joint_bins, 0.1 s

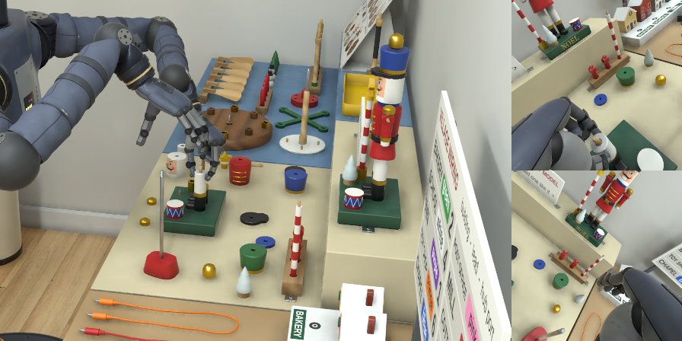R joints 92 61 -62 126 75 -97 60, 466 -234 299, 0 0 -100, 100 0 0, 96, tips 15 -12 123, 21 106 124, 4 106 125, -13 107 122, -28 104 102. L joints 84 37 -91 115 56 -59 70, 501 10 121, -9 -23 -97, -93 37 0, 11, tips 16 -29 124, 16 -66 125, 7 -45 63, -10 -43 56, -22 -41 51. Torso joints 650. Base. Camera 668 -1728 953, -2 90 -42, 100 5 5

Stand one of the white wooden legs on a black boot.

128 128 128 128 128 128 128 255 128 128 128 128 128 128 128 128 128 128 128 128 128 128 128 128 128 128 128 127 127 129 0 127 132 129 128 124 129 128 128 128 128 128 128 128 128 128 128 128 128 128
